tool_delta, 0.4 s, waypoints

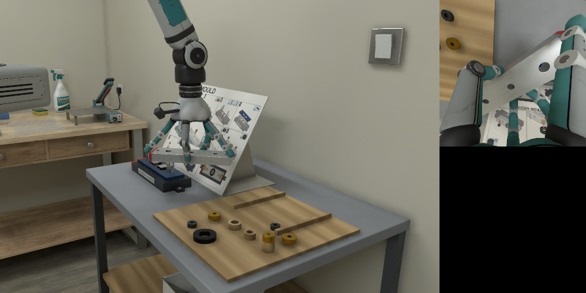R -71 288 1010, 1 100 0, 20 0 98, 56, tips 0 -38 146, 110 -37 131, 19 30 146, -19 30 146, -111 -36 131. Base. Camera 413, 0 26 97, 100 -1 0

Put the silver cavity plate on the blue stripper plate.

R582577496500501555485t500526488i500500500m492481492r508481492l500500500
